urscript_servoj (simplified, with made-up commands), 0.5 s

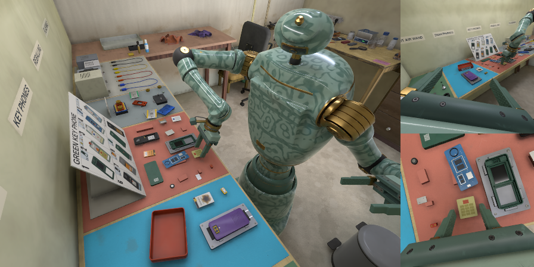R joints 113 22 -117 127 -144 89 90, 433 -82 27, 40 -4 -92, -9 -100 0, 54. L joints -31 10 88 136 -74 97 -105, 218 403 209, 86 -51 -7, -49 -77 -40, 110. Torso joints 263. Base. Camera 719 467 675, -35 -66 -66, -89 46 0
right: servoj([1.9712, 0.3860, -2.0392, 2.2206, -2.5090, 1.5585, 1.5761])
right: rq_move(129)
left: servoj([-0.5441, 0.1709, 1.5382, 2.3759, -1.2981, 1.6919, -1.8271])
left: rq_move(0)
set_torso([0.263])
set_base([0.000, 0.000, 0.0000])

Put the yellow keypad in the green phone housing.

right: servoj([1.9615, 0.3838, -2.0451, 2.2151, -2.5200, 1.5547, 1.5799])
right: rq_move(164)
set_base([0.000, 0.000, 0.0006])
